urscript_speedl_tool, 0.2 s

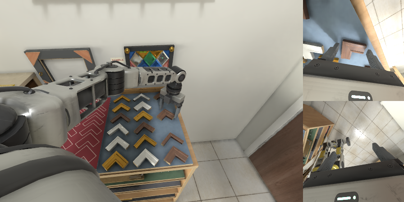R 440 185 -107, 0 100 0, 82 0 -57, 110. L 90 502 461, -9 99 -11, 76 0 -65, 84. Base. Head 35 43. Camera 545, 0 68 73, 100 0 0

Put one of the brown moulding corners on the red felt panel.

speedl(in_tool([0.000, 0.000, 0.000, 0.00, 0.00, 0.00]), a=5) # right
rq_move(0) # right
speedl(in_tool([0.004, -0.002, 0.047, 0.03, -0.02, -0.01]), a=5) # left
rq_move(60) # left
set_base([0.000, 0.000, 0.00])
set_head([0.00, 0.00])
